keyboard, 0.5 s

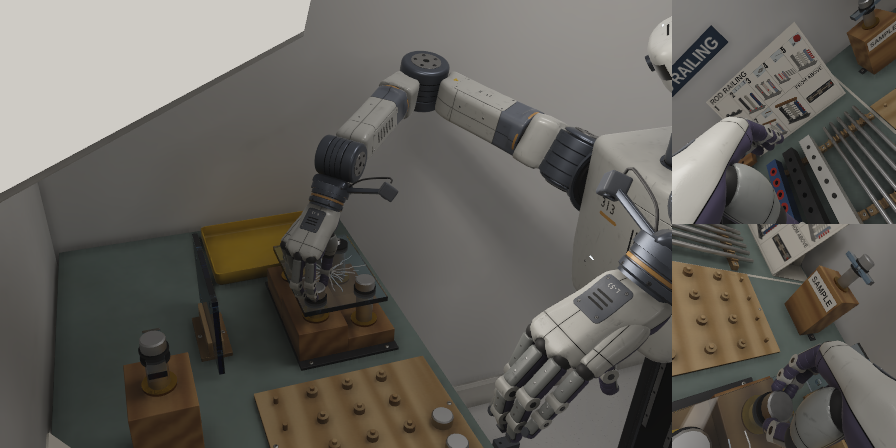R -31 670 943, 0 100 1, -52 0 -85, 26, tips 16 25 124, 24 66 125, 7 67 125, -10 43 56, -22 41 51. L 209 458 469, 0 100 0, 96 0 30, 96, tips 15 12 123, 21 -106 124, 4 -106 125, -13 -107 122, -28 -104 102. Base. Camera 1596, 0 50 87, 100 0 0

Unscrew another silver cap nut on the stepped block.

R> f1 q51 x15
